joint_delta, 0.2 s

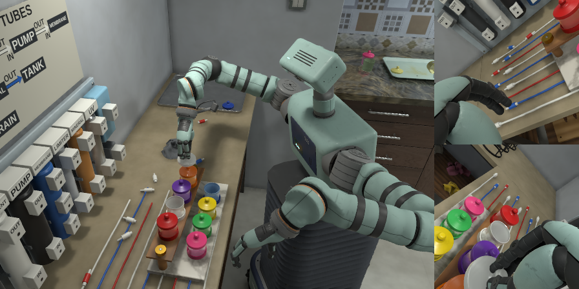R joints 111 53 -69 97 122 -75 32, 520 -3 1069, -1 -1 -100, 49 87 -1, 4, tips 13 28 105, 19 43 105, 5 46 105. L joints 121 120 -92 123 117 -78 50, 439 400 1062, 0 0 -100, -100 4 0, 64, tips 13 -1 105, 20 -77 105, 5 -78 105. Torso joints 176. Base. Camera 638 846 1727, -20 -78 -59, -97 24 0

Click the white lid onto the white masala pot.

R526405495385494489486496t503517494i498490496m500492496 L500500500500501501499501t500500500m500500500 B500500500
